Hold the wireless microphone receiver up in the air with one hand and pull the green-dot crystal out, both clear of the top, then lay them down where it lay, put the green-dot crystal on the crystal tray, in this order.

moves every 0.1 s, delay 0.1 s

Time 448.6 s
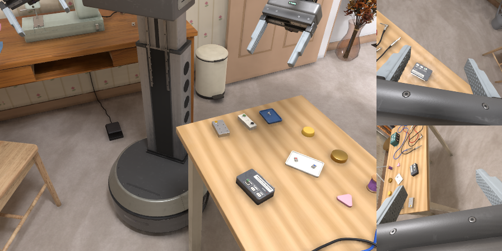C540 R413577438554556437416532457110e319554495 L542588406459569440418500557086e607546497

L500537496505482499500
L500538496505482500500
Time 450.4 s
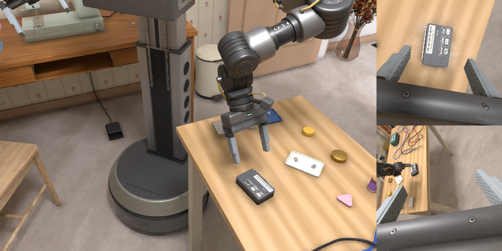C540 R413577438554556437416532457110e319554495 L542655401526586456414499449086e578570436

hold
L500500501
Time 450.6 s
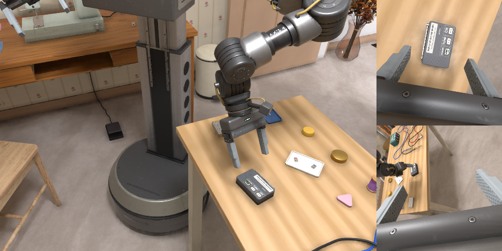C540 R413577438554556437416532457110e319554495 L542657401527586457416500446086e577571435

hold
hold
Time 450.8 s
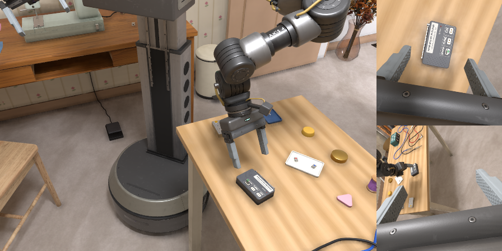C540 R413577438554556437416532457110e319554495 L542657401527586457416500446086e577571435

L499506500501500500500
L499514501e496501497
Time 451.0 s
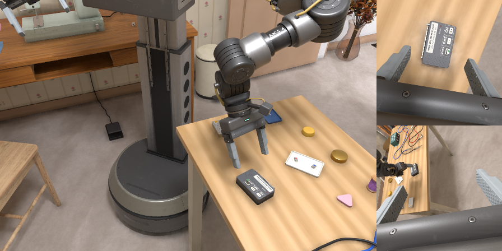C540 R413577438554556437416532457110e319554495 L541658401527587458416500446086e577571435

L500526501e495505497
L500533500
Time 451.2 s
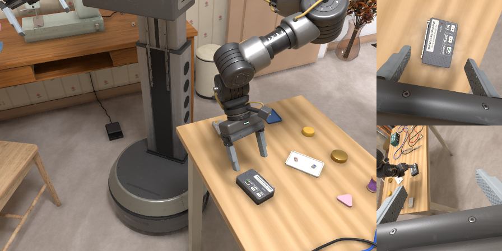C540 R413577438554556437416532457110e319554495 L541662401527587458416500446086e576572435

L500536501
L500531501
